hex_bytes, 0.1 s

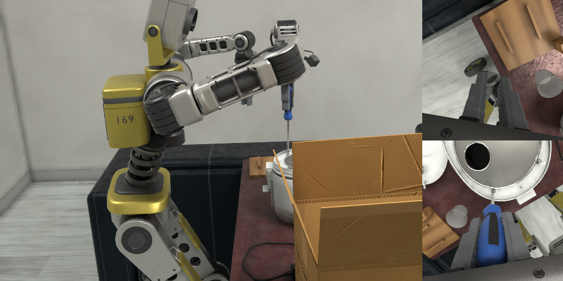R 186 495 1676, -1 100 -3, -42 -4 -90, 24. L 83 574 2014, -1 100 0, 72 0 -70, 15. Base. Camera 817, -2 33 94, 100 7 0

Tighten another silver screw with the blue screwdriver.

7FA8358018577FF834FFF800800800800800800DE3800800800
